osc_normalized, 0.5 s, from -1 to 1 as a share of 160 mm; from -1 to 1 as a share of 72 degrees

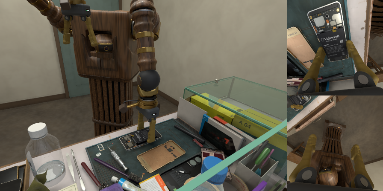R 362 45 324, 0 0 -100, 0 -100 0, 100. L 434 326 25, 0 0 -100, -72 -70 0, 61. Camera 896 417 397, -88 -20 -42, -24 97 4

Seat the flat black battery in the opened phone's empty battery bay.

[0.000, 0.000, 0.000, 0.000, 0.000, 0.000, -1.00, -0.003, -0.001, -0.004, -0.001, 0.001, 0.001, -0.52]
